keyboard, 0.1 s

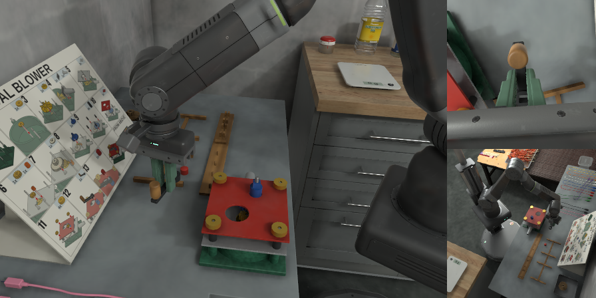R -100 424 508, 0 100 0, -94 0 35, 13. Base. Camera 514, 2 55 83, 100 -3 0

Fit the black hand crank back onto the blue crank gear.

> d10 r20 s3 q2 x13
